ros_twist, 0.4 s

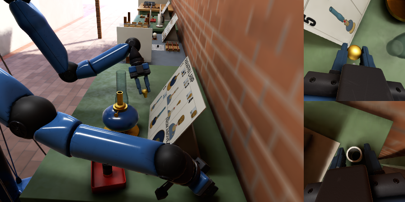R 799 -191 839, 54 40 -74, 60 -80 0, 42. L 563 272 884, 33 -49 -81, -93 -32 -19, 30. Base. Camera 655 -619 1350, -5 86 -50, 100 9 4

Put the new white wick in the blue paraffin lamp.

right_twist: {linear: {x: 0.000, y: 0.000, z: 0.009}, angular: {x: 0.00, y: 0.00, z: 0.00}}
right_gripper: {position: 0.023}
left_twist: {linear: {x: 0.000, y: 0.000, z: 0.000}, angular: {x: 0.00, y: 0.00, z: 0.00}}
left_gripper: {position: 0.025}
cmd_vel: {linear: {x: 0.000, y: 0.000}, angular: {z: 0.000}}
